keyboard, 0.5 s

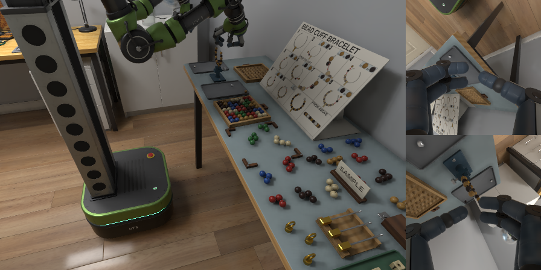R 93 327 998, -26 80 54, -94 -35 6, 14, tips 0 -16 130, 12 15 131, -12 15 131. L -73 376 1361, 13 87 -48, 52 35 77, 13, tips 0 15 130, 12 -15 131, -12 -14 131. Base. Camera 1308, 0 63 77, 100 0 0

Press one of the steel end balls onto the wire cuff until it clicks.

R> d22 f75 s31 k15 q7 l10 L> x1
